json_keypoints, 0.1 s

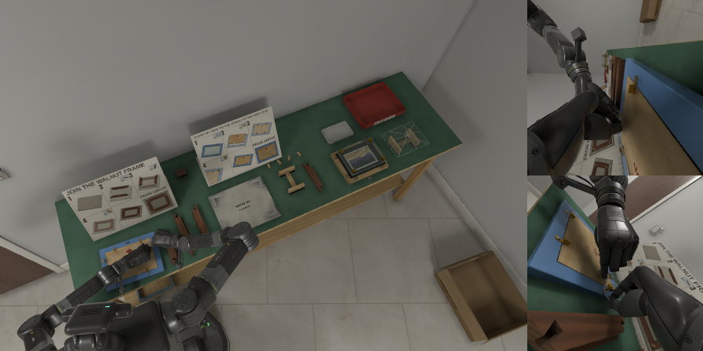R 429 -161 28, 46 18 -87, 41 83 38, 0, tips 15 42 125, 17 51 126, 6 45 63, -10 43 56, -22 42 51. L 416 -100 30, 68 -36 -64, 30 93 -20, 0, tips 14 -42 125, 17 -51 126, 6 -44 66, -10 -41 59, -22 -41 53. Base. Camera -244 -359 1709, 41 -21 -89, -43 -90 1
{"right": {"points": [373.8, -182.3, 132.1, 425.3, -169.5, 24.0, 433.4, -152.9, 31.7], "thumb": [14.5, 42.0, 124.6], "index": [17.2, 51.3, 125.6], "middle": [6.2, 45.2, 62.5], "ring": [-10.0, 43.2, 55.8], "little": [-21.9, 41.9, 50.7]}, "left": {"points": [334.6, -57.1, 107.0, 418.7, -90.9, 27.8, 412.7, -109.6, 31.9], "thumb": [14.4, -41.7, 125.4], "index": [16.6, -51.3, 125.6], "middle": [6.4, -43.7, 66.3], "ring": [-9.8, -41.4, 59.1], "little": [-21.7, -40.7, 53.4]}, "base": [0.0, 0.0, 0.000]}

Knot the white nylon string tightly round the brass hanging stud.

{"right": {"points": [374.2, -182.3, 131.9, 425.7, -169.5, 23.8, 433.8, -152.9, 31.5], "thumb": [15.8, 54.3, 120.3], "index": [18.6, 38.6, 120.8], "middle": [6.2, 44.9, 63.2], "ring": [-10.1, 43.5, 55.6], "little": [-21.5, 41.9, 50.7]}, "left": {"points": [343.3, -47.4, 112.5, 418.7, -91.0, 29.4, 410.5, -108.7, 33.7], "thumb": [15.4, -52.7, 121.9], "index": [18.6, -41.0, 122.1], "middle": [6.5, -43.7, 66.4], "ring": [-9.9, -41.4, 59.1], "little": [-20.8, -40.8, 52.6]}}
